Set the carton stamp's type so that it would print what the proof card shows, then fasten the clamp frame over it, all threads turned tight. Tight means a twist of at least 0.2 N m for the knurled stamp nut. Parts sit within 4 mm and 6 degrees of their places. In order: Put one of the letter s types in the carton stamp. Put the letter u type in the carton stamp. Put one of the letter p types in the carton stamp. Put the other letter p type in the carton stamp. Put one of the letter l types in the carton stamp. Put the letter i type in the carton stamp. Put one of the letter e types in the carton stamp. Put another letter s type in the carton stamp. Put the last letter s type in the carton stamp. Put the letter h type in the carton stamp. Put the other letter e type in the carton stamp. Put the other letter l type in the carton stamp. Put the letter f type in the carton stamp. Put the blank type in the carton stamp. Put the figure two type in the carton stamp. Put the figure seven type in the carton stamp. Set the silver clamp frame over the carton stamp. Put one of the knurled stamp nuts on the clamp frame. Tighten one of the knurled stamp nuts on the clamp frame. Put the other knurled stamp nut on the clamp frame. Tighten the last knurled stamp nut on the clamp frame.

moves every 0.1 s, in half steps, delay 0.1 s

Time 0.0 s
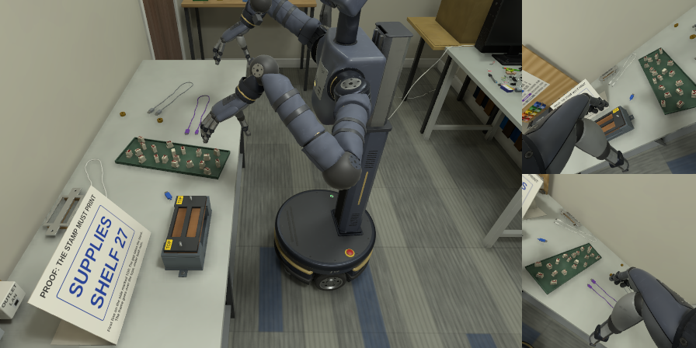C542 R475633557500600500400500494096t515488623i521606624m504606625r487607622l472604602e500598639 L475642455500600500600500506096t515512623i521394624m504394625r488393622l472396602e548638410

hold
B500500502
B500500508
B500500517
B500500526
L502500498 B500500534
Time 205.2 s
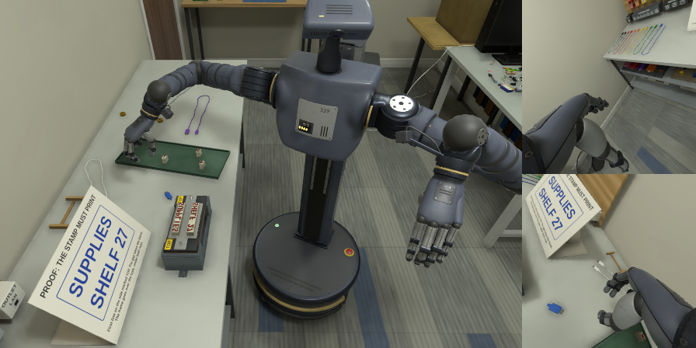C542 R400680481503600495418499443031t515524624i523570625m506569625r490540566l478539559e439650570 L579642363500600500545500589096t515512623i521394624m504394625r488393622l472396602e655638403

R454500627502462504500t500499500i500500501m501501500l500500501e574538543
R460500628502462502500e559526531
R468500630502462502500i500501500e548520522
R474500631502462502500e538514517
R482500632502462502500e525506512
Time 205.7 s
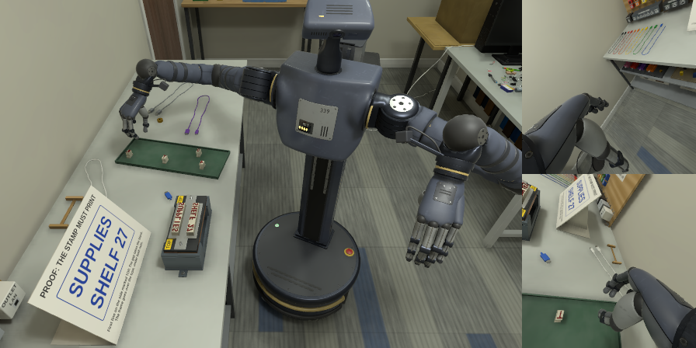C542 R389680515502600497442499418031t515524624i523570626m507570625r490540566l478539560e458660581 L579642363500600500545500589096t515512623i521394624m504394625r488393622l472396602e655638403

R488500634504462502500l500500499e519500510
R494500633504462504500e509492507
R499502635504464502500e505484508
R501508635504466502500e497478506
R500516631504466502500e486472503
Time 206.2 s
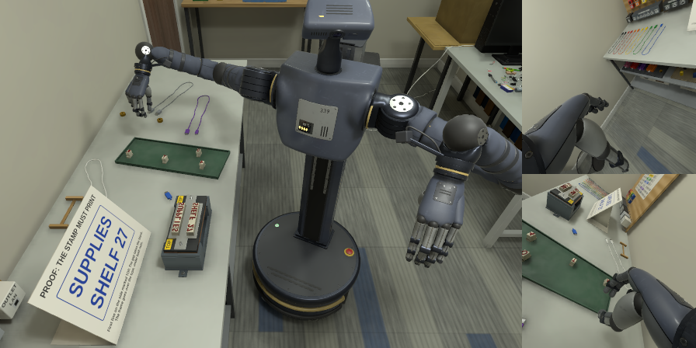C542 R387680551501600499472499404031t515524624i523570626m507570625r490540566l478539559e463659584 L579642363500600500545500589096t515512623i521394624m504394625r488393622l472396602e655638403

R500532625504468500500e482464502
R499552617506468499500e476460498
R499574593506472501500e473476492
R500588562506476501500
R499580532506484499500
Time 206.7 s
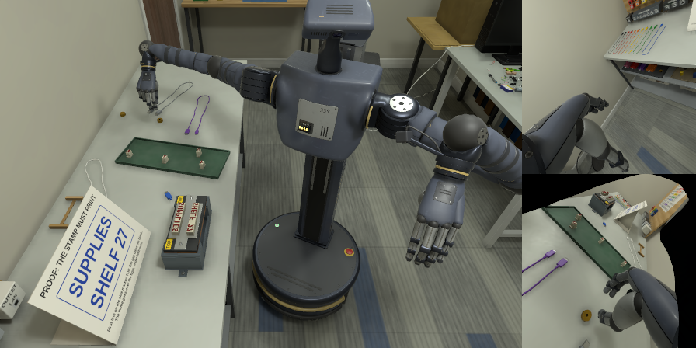C542 R387693581500600500499500400031t515524624i523570626m507570625r490540566l478539559e458652584 L579642363500600500545500589096t515512623i521394624m504394625r488393622l472396602e655638403

R499560510504490500500
R500532502
hold
hold
hold
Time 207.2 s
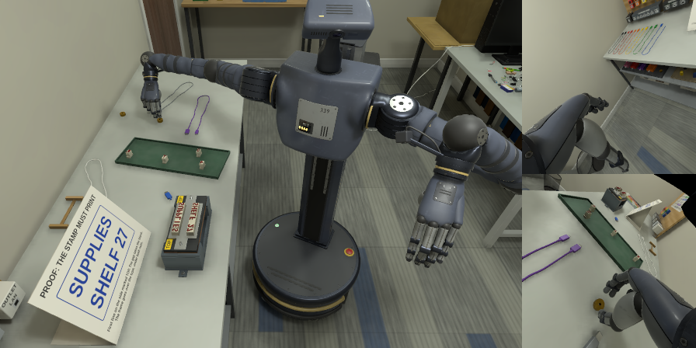C542 R387704583500600502506502400031t515524624i523570626m507570625r490540566l478539559e455655581 L579642363500600500545500589096t515512623i521394624m504394625r488393622l472396602e655638403

hold
R498518500
R498536500
R498538500
R498530500
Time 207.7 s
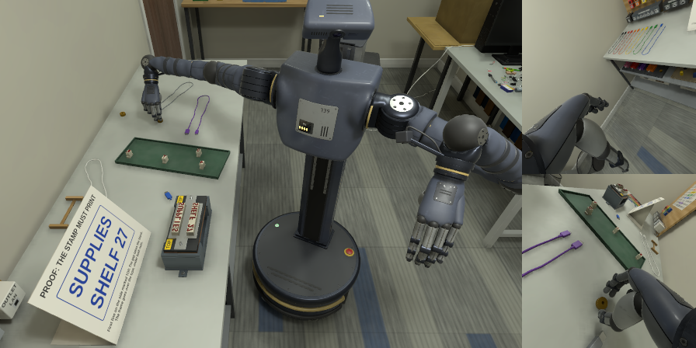C542 R387708583500600502506502400031t515524624i523570626m507570625r490540566l478539559e454656581 L579642363500600500545500589096t515512623i521394624m504394625r488393622l472396602e655638403

R500516498
hold
hold
hold
Rt500504500i500496500m500496500
Ri500495500
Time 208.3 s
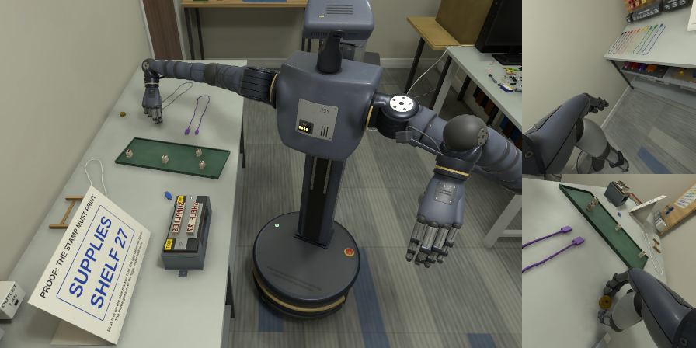C542 R387711583500600502506502400031t515524624i523570625m507570625r490540566l478539559e454658580 L579642363500600500545500589096t515512623i521394624m504394625r488393622l472396602e655638403

R500500500t500504500i500495500m500495500
Rt500504500i500495500m500495500
Ri500496500m500495500
Rt500499500i500499500m500499500
Rt501514496i499493498m499494498r500500499l501500499
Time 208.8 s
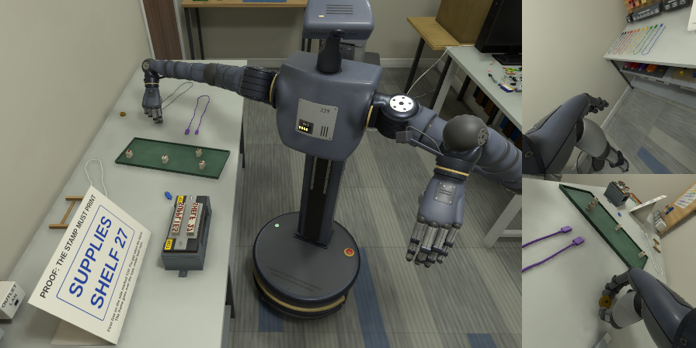C542 R387711583500600502506502400020t515528624i524563626m507563625r490540566l478539559e454658580 L579642363500600500545500589096t515512623i521394624m504394625r488393622l472396602e655638403

Rt503528489i498486495m499488494r500500497l501500497
Rt504533486i498484494m499486493
Rt503528489m499488494r500500497l501500497
Rm499487494r500500497
Rt502525491m500488495r500500497l500501498
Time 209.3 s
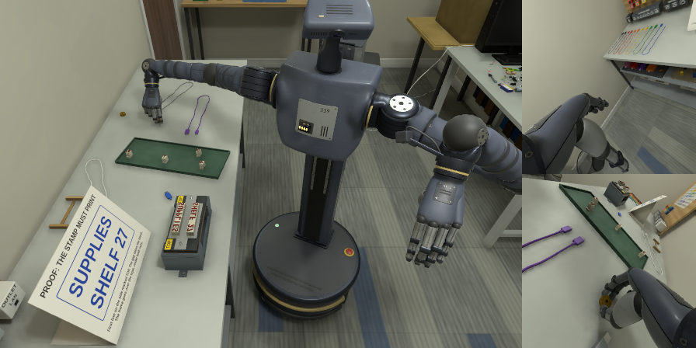C542 R387711583500600502506502400015t516532623i525562625m506562625r490540562l479539556e454658580 L579642363500600500545500589096t515512623i521394624m504394625r488393622l472396602e655638403

Rt502522492i497487495m500489495r500500497l500500498
R500496500t501519494i497489496m500490496r500500497l500500498
R500476500t501517495i497490497m500492497l500501498
R502450498500498500500t500510497i498493498m500495498r499501498l500501498
R505420487500496500500
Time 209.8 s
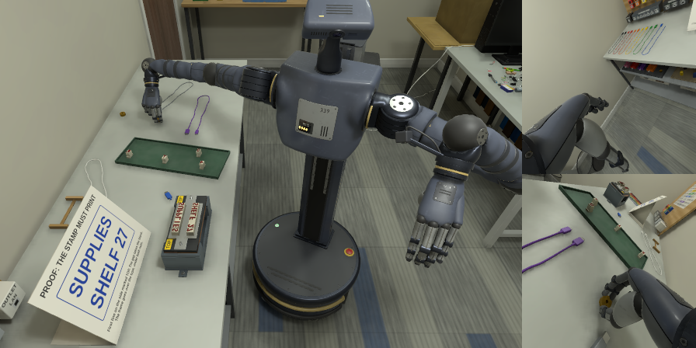C542 R387709583500600502506502400016t515531624i524562625m506562625r491540558l479540553e454657580 L579642363500600500545500589096t515512623i521394624m504394625r488393622l472396602e655638403

R509402471500496500500t500510497i499493498r500501499l500501499e520458524
R517402444500494500500t501512497r500502499e531452529
R527414419500494500500t501516495i498491497m500493497e537452531
R530434397500492500500t501518494i498490497m500492497
R535456384498492498500t501519494i498489497r500501499
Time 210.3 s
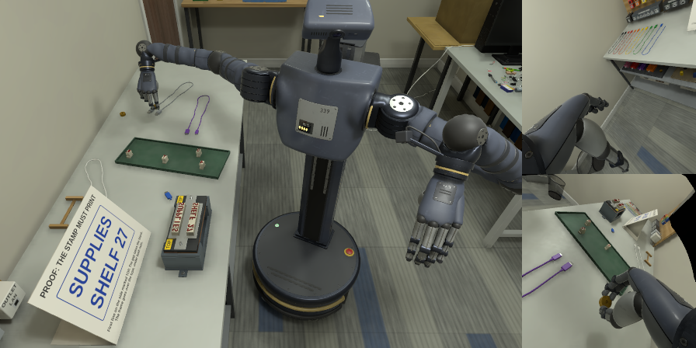C542 R390686572499600503510503401016t515531624i524562625m506562625r490542556l478541551e461647586 L579642363500600500545500589096t515512623i521394624m504394625r488393622l472396602e655638403

R535474378498492498500t501518494i498489496
R537486376498494500500
R536494374498492500500t501517494
R538498374498492498500
R536500374498492498500
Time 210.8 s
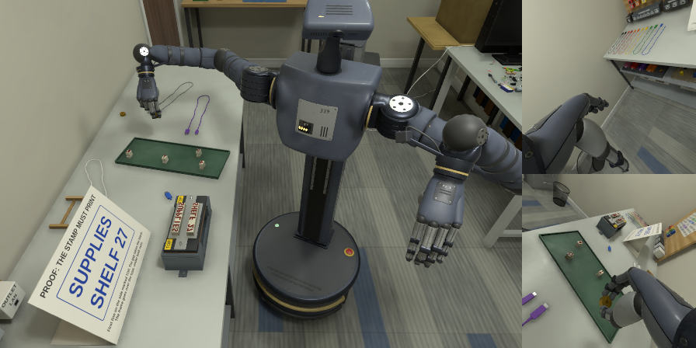C542 R400679540499600503518503402016t515531624i524562625m505562625r490543556l478541551e464647588 L579642363500600500545500589096t515512623i521394624m504394625r488393622l472396602e655638403

R536502374498492500500
R536502374498492500500
R536500374498492500500t501518494m500491496e451500472
R536500374498492500500
R536500374498492500500
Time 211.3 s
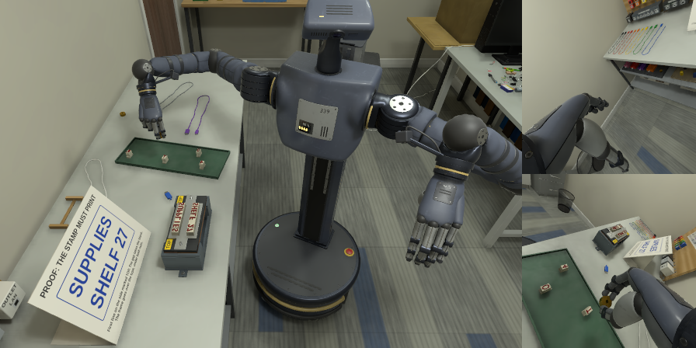C542 R410680507500600503525503403015t515531624i524562625m505562625r490543556l478541551e454646583 L579642363500600500545500589096t515512623i521394624m504394625r488393622l472396602e655638403

R536500374498492500500
R536500374498490500500
R536500372498490500500
R536500372498492500500
R534498374498492500500
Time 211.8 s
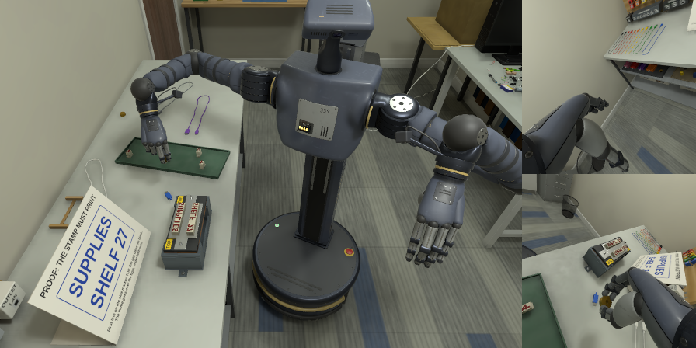C542 R420680474500600503533503406015t515531624i524562625m505562625r490543556l478541551e435639568 L579642363500600500545500589096t515512623i521394624m504394625r488393622l472396602e655638403

R534498374498492500500
R536498372498492500500
R536500372498494502500
R536500372496494502500e462476379
R534498372496492500500e472474376
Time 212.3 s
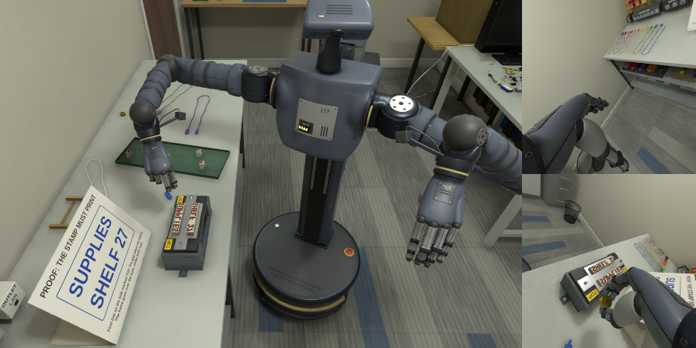C542 R430680441500600503540503408015t515531624i524562625m505562625r490543556l478541551e419633539 L579642363500600500545500589096t515512623i521394624m504394625r488393622l472396602e655638403

R534498372498492500500e483472367
R534500374498494502500e494480370
R533500382498496502500
R528504397498496500500
R519518428
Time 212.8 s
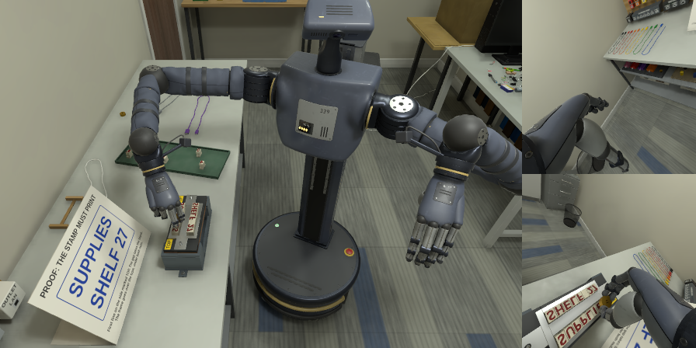C542 R440680408500600503546503411015t515531624i524562625m505562625r490543556l478541551e415627506 L579642363500600500545500589096t515512623i521394624m504394625r488393622l472396602e655638403

R508526457498498502500
R500518482
R499506494t500512496i498492497m501494497
hold
hold
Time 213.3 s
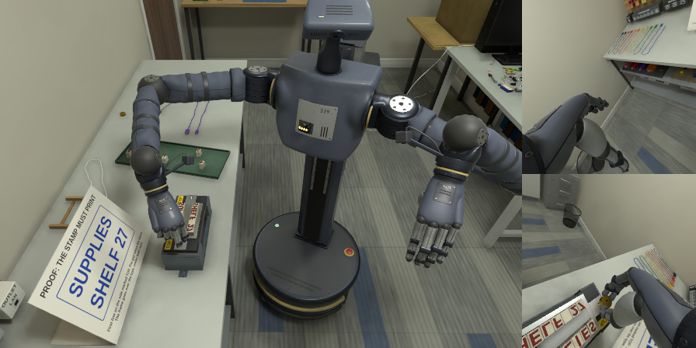C542 R443684398499600502547503412016t515531624i524562625m506562625r490543556l478541551e417628494 L579642363500600500545500589096t515512623i521394624m504394625r488393622l472396602e655638403

Rt500516496i498491498
Rt501517495i498491497m500493497
Ri498490497
hold
R500500500
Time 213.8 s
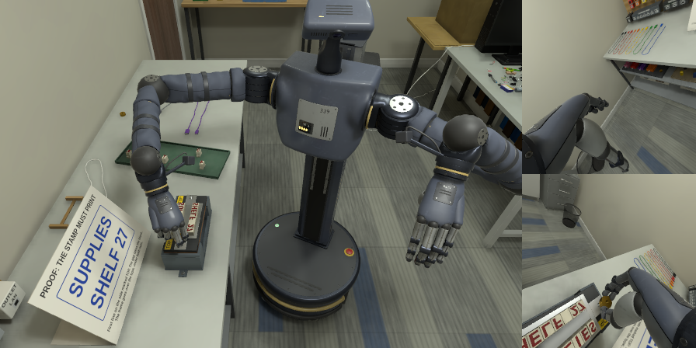C542 R443684397499600502547502412016t514530624i523562625m506562625r490543556l478541551e417628494 L579642363500600500545500589096t515512623i521394624m504394625r488393622l472396602e655638403

R498508500
R498514500
R498514500
R500512500t502517495
R502510500
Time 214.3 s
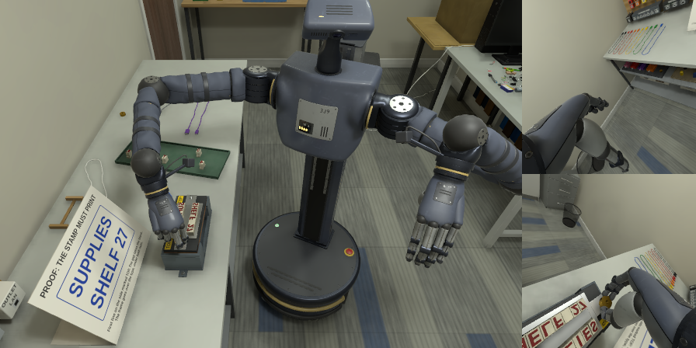C542 R442686397499600502547502412016t514530624i523562625m506562625r490543556l478541551e417629494 L579642363500600500545500589096t515512623i521394624m504394625r488393622l472396602e655638403

R502510502t503518494
R500512502
R498510500
hold
Rt502521493i498488496m500491497
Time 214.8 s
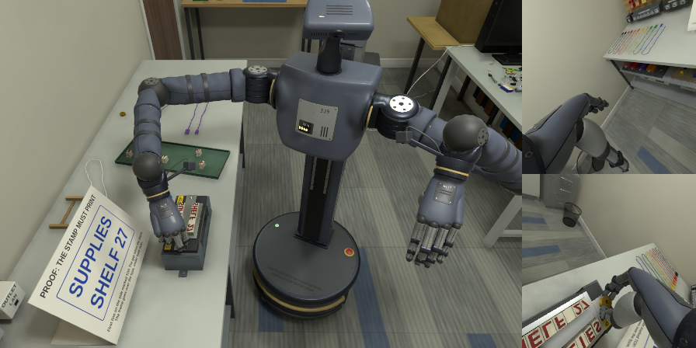C542 R443689398499600502547502412016t515531624i523562625m507562625r490543556l478541551e417631494 L579642363500600500545500589096t515512623i521394624m504394625r488393622l472396602e655638403

hold
hold
R500502500500516500500t502519494i498489496m499492497
R500502500500532500500t502517495m499493497e499480510
R498502502500546500500t502516495i498490497
R498502502500558500500t502515495i498491497
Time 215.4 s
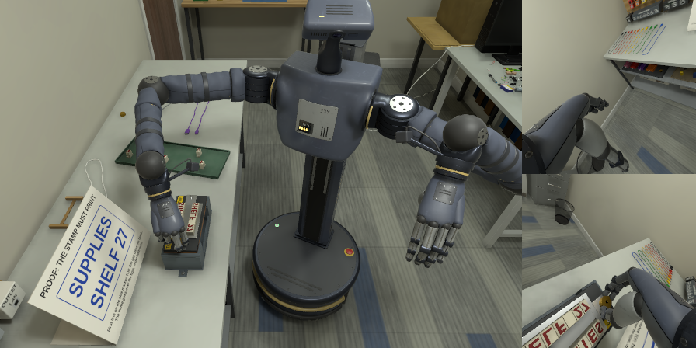C542 R443689398499600502537502407016t515530624i523562625m506562625r490543556l478541551e417629495 L579642363500600500545500589096t515512623i521394624m504394625r488393622l472396602e655638403

R498502502500566500500t502515496m500494498
R498502502502572500500
R500504502502578500500i499490497
R500504500502586500500
R498504500500594500500e515490448
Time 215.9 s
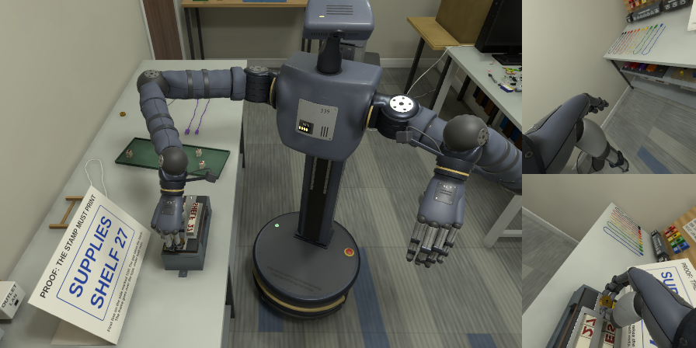C542 R443689398500600502477502403016t515531624i523563625m506562625r490543556l478541551e417624494 L579642363500600500545500589096t515512623i521394624m504394625r488393622l472396602e655638403

R498504500500600500500t502513496
R498504500502602500500i498491497e533492419
R500504502502600500500t501512496m500495498
R500504502502596500500
R500504502502588498500e540504430
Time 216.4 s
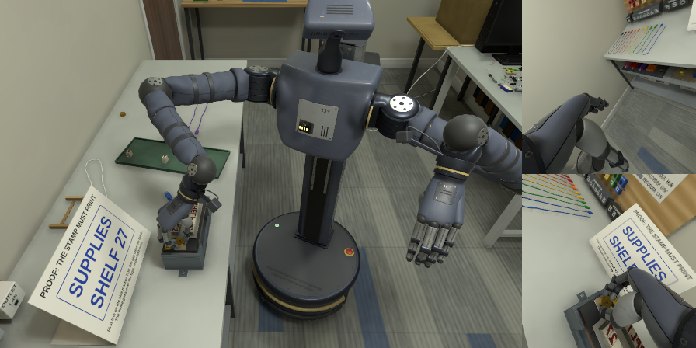C542 R442689397502600500410501456017t515530624i524562625m506561625r490543556l478541551e424623477 L579642363500600500545500589096t515512623i521394624m504394625r488393622l472396602e655638403

R500502502504574498500t501516495
R500502502504558500500t502518495i498491497m500494498
R500502502502534500500
Ri498490497
hold
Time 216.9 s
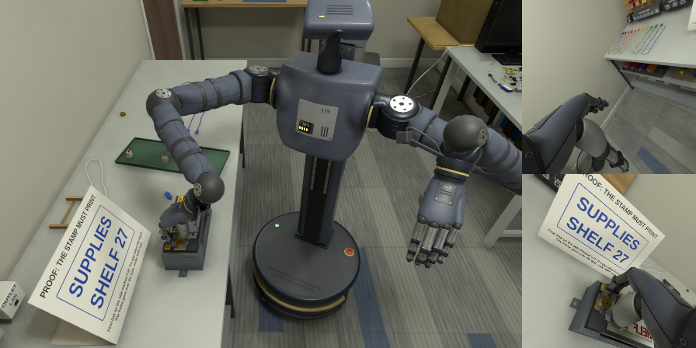C542 R442689397501600499401502515016t515530624i523561625m506561625r490543556l478541551e431624464 L579642363500600500545500589096t515512623i521394624m504394625r488393622l472396602e655638403

hold
R500504502502486500500t501512497i499493498m500496498
R500504502502470500500t500504499i500498499m500499499
R500502502500452498500t500499500i500501500m500501500
R500502502500436498500t499498500i500502500m500502500e474490543
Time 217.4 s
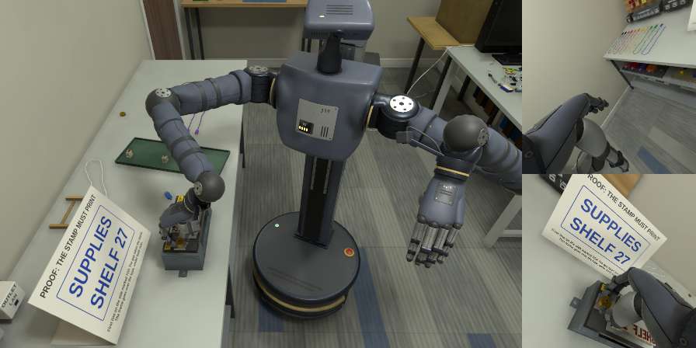C542 R442689397501600500400501506017t516530624i524562625m506561624r490543556l478541551e430624466 L579642363500600500545500589096t515512623i521394624m504394625r488393622l472396602e655638403

R500502502500418500500t499497500i499503500m500504500
R502500500500404500500t499497500
R500500500500396500500i500502500e460500586
R500498502498394498500t500499500i500502500m500502501r500499504l500500502
R500498502498398498500r500499503l500499503
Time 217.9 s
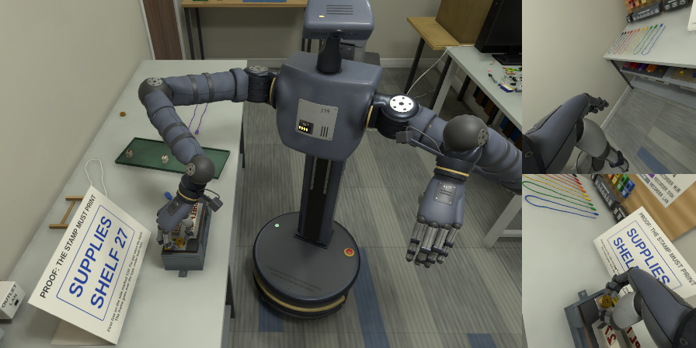C542 R442690398501600502424502435025t515526624i523566625m506566625r490543556l478541551e421623482 L579642363500600500545500589096t515512623i521394624m504394625r488393622l472396602e655638403

R500498500498404500500i500501500e483498558
R500498498498412500500r500498503
R500496498498420498500r500497504l500500502
R500496498498426498500
R498498500498428498500r500500502e498510502
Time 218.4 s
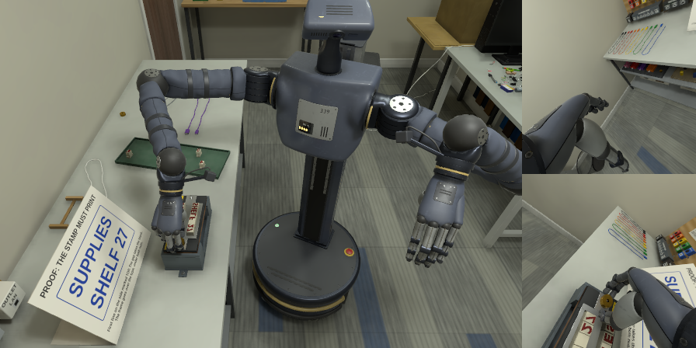C542 R443690398499600503499503400027t515526624i523567625m506567625r490540561l478540554e417624495 L579642363500600500545500589096t515512623i521394624m504394625r488393622l472396602e655638403

R498500500500428498500r500500502l500500502
R500498498500428500500
R500500500498420500500r500500502e507526465
R500500500498410500500r500501502l501499503
R500500500500400500500
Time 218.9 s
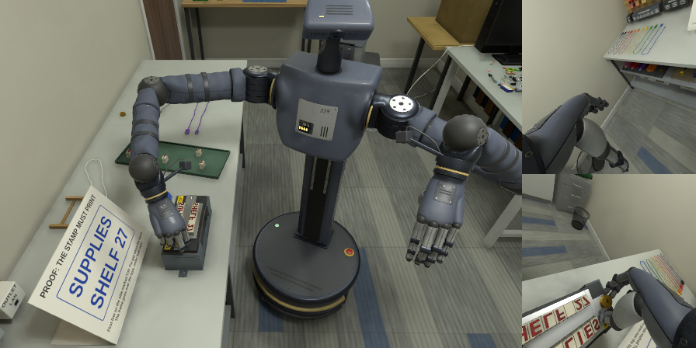C542 R442690398499600502562503422027t515525624i523567625m506567625r490539564l478540557e417629492 L579642363500600500545500589096t515512623i521394624m504394625r488393622l472396602e655638403

R500500500500394500500
R500500500500394500500e541512406
R502500500500402500500
R502500500500414502500
R500502500500428502500
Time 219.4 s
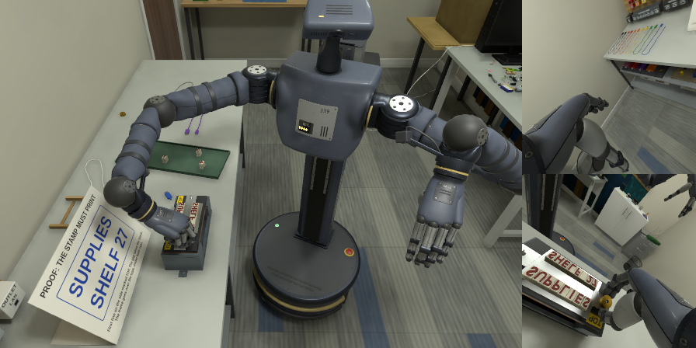C542 R442689398499600499600501502027t515525624i523567625m506567625r490540566l479539560e426634471 L579642363500600500545500589096t515512623i521394624m504394625r488393622l472396602e655638403

R498500500500450502500
R498500502502476504500e516492476
hold
hold
R500502500500500500500
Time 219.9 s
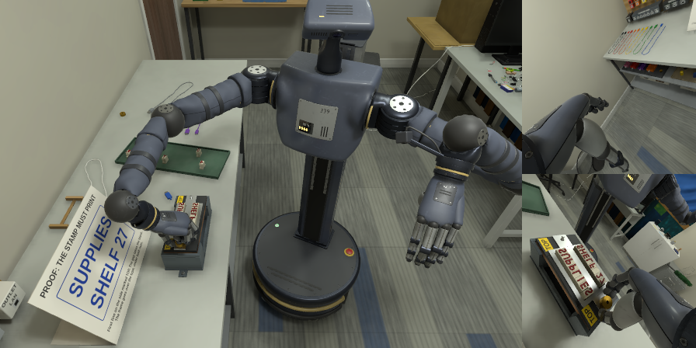C542 R442689398498600499592502539027t515525624i523567625m506567625r490540566l479539560e433634461 L579642363500600500545500589096t515512623i521394624m504394625r488393622l472396602e655638403

hold
hold
hold
R500498500500504500500t500503500i500497500m500496500
R500500498500508500500t500505500i500495500m500495500
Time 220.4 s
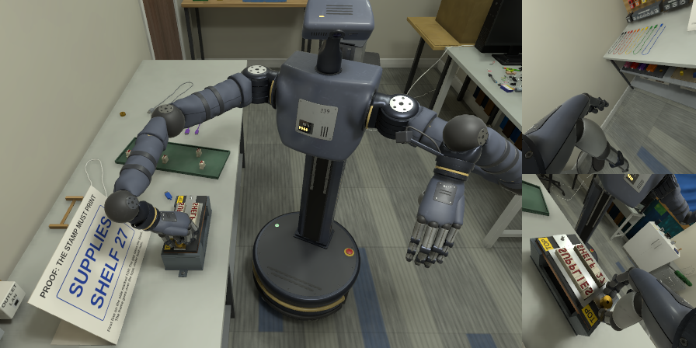C542 R442689398498600499592502539027t515526624i523567625m506567625r490540566l479539560e433634461 L579642363500600500545500589096t515512623i521394624m504394625r488393622l472396602e655638403

R498500498500518500500t500505500i500495500m500495500
R498500500500530500500t500502500i500499500m500499500
R498500500500548500500t501510497i500496498m500494497r500500499l500500499
R498500500500568500500t502521493i499490497m500489495r500500497l500500497e458496562
R498500500500586500500t503523491i498489496m500487494
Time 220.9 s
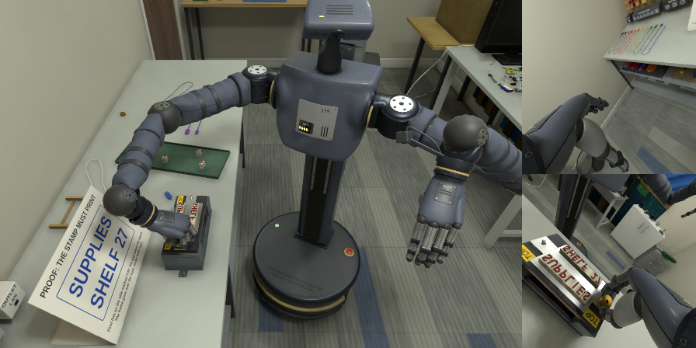C542 R442690397498600500599502511017t515531624i524563625m506563625r490540565l479539559e429635466 L579642363500600500545500589096t515512623i521394624m504394625r488393622l472396602e655638403

R500498500498598500500t503521492r500500497l501500497e452488593
R500498500498604500500i498488496m499487494r500500497
R500498500498604498500t503521493m499487495r500500497l501501498e470472583
R500498500498598498500t503520493i498489497m499488495r500500497l500500498
R500496500498588500500t503519494i498490497m500489496r500500497l500500498
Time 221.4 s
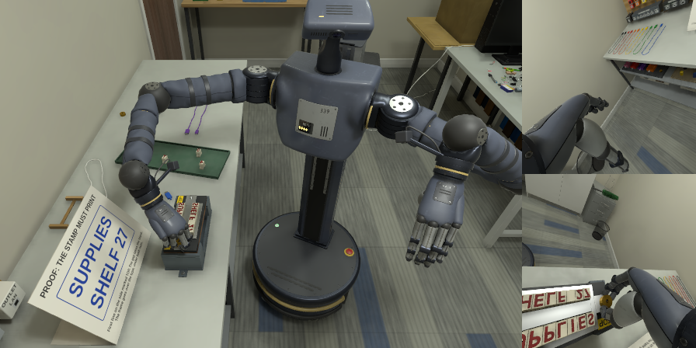C542 R442690398498600502570503429015t515532624i524562625m506562625r491540561l479540555e419631487 L579642363500600500545500589096t515512623i521394624m504394625r488393622l472396602e655638403

R500498500500580500500t503518494i498491497m500490496l500500498
R500498500500574498500t502516495i498492497m500492496r499501498l500501498
R500498500500572498500t502515496m500492497
R500498500500570500500t502513496i498493498m500493497l500501499
R500498500500574500500i499493498r500501499l500501499e503494488
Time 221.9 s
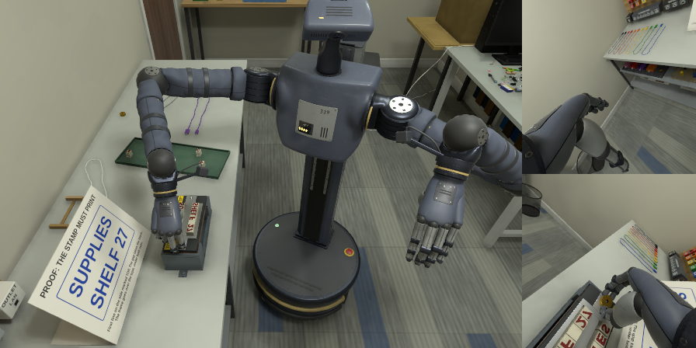C542 R442690398500600502507502400016t515531624i524562625m506562625r490540557l479541552e417622495 L579642363500600500545500589096t515512623i521394624m504394625r488393622l472396602e654639403

R500498500500582500500
R500500498500594500500r500502499
R500500498500602500500
R500498498500604500500e529490425
R500500498502606500500
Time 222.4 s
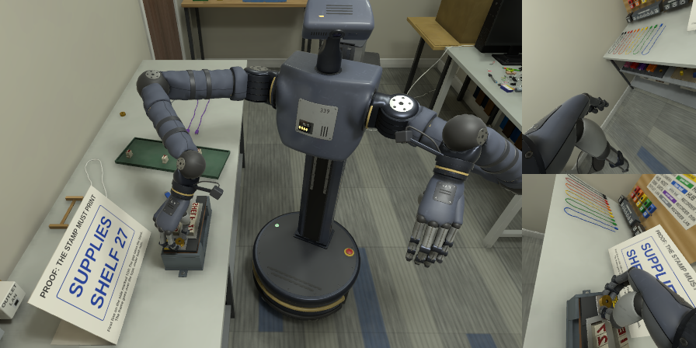C542 R442690397502600501432502427016t515531624i524562625m506562625r490542556l478542551e420621487 L579642363500600500545500589096t515512623i521394624m504394625r488393622l472396602e655638403

R500500498502606500500
R500498498502606500500t503515495e550494415
R498498500502602500500
R498498500502598500500e546508433
R498500500502584500500
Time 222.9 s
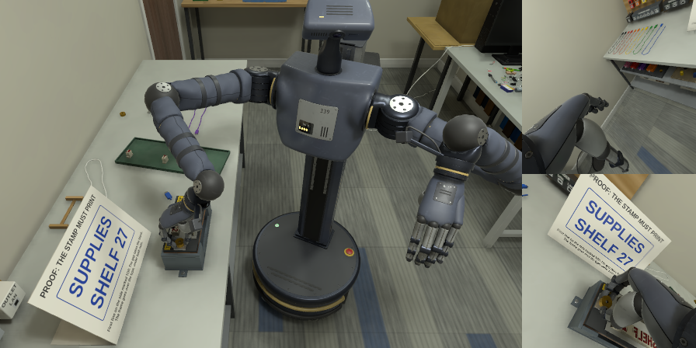C542 R442689397502600499401502512016t515530624i524561625m506561625r490542556l478542551e431620466 L579642363500600500545500589096t515512623i521394624m504394625r488393622l472396602e655638403

R500498500502566500500t503517495i498493498m500492497e532504461
R498498500502538500500
hold
R498498500500504498500t504517495
Rt504516495i499494498m500493497
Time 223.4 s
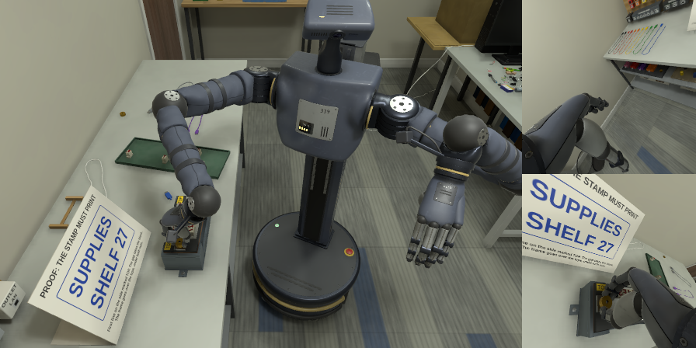C542 R442689397501600499413501550016t514530624i523561625m506561625r490542556l478542551e437622458 L579642363500600500545500589096t515512623i521394624m504394625r488393622l472396602e655638403

R498500500500498498500t503513496i499495498m500494497
R500498500500486500500t501505499i500498499m500498499
R500498500500472500500t500499500i500501500m500501500
R498500500500456498500t499498500i500502500m500502500e484484522
R498500500500440498500t499497500i500503500m500503500
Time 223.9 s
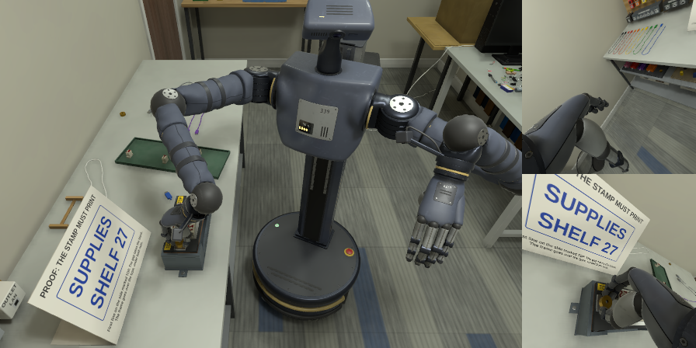C542 R442689397501600499407501538019t515528624i524562625m506563625r490542556l478542551e436621459 L579642363500600500545500589096t515512623i521394624m504394625r488393622l472396602e655638403

R500500502500422500500t500498500i500503500m500503500
R502500502500408500500e461484560
R500500502500398500500
R500500502500394500500i500502500m500502500r500498503l500499503
R500500502500392500500r500498506e458504584
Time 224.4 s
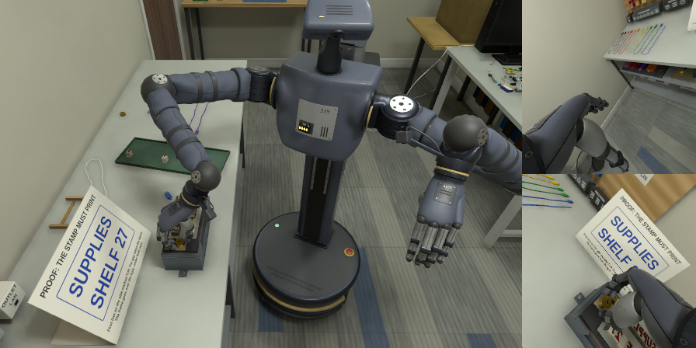C542 R442689397501600501409502460025t514526624i524566625m506566625r490542556l478542551e427617472 L579642363500600500545500589096t515512623i521394624m504394625r488393622l472396602e655638403

R500500502500392498500r500500505l501498506
R500498502500400498500r500500503e471508575
R500498500498410498500r500500502l500500503e483496556
R500498498498418498500t501500500r500500502l500500502
R500500498498426498500r500500502
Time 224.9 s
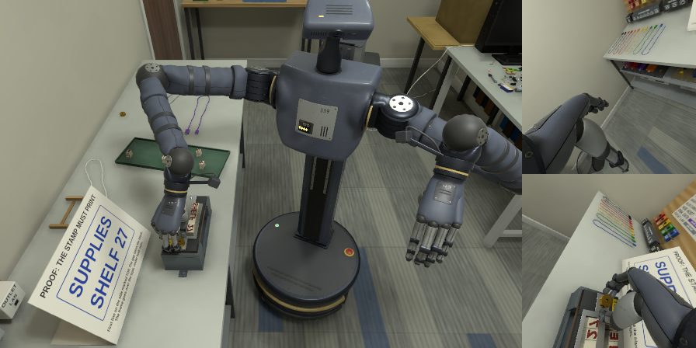C542 R442689398500600503476503403027t514526624i524567625m506568625r490541563l478540558e419618491 L579642363500600500545500589096t515512623i521394624m504394625r488393622l472396602e655638403

R498500500498432498500r500500502
R498498500498432500500
R498500500500430500500r500500502l500500501e494544499
R498500500500430500500
R498502500500426500500
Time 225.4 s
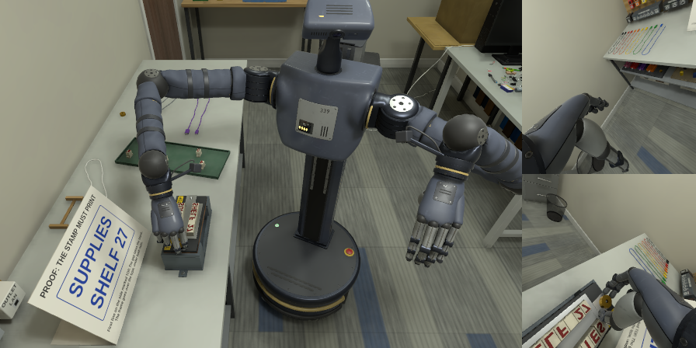C542 R442689398499600502540502408027t515526624i524567625m506568625r490541566l478539560e417624495 L579642363500600500545500589096t515512623i521394624m504394625r488393622l472396602e655638403

R500500500500414500500
R502500500500404500500
R500500498500396500500e531522419
R500500498500394500500
R502500500500398500500e547508405
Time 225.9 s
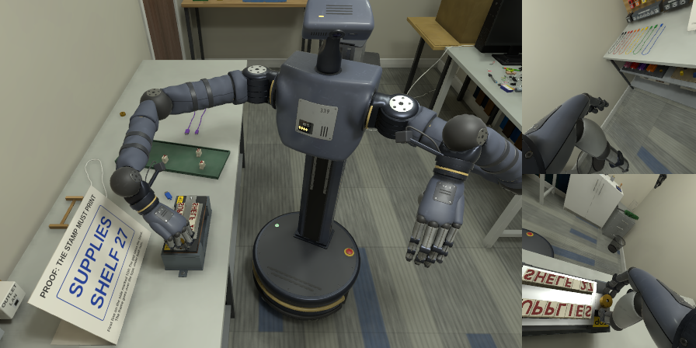C542 R442689398498600501595502469027t515526624i524567625m506568625r490541566l478539560e421633482 L579642363500600500545500589096t515512623i521394624m504394625r488393622l472396602e655638403

R502502502500408502500
R500500500500424502500
R498500500500440502500
R498500500500466502500
hold
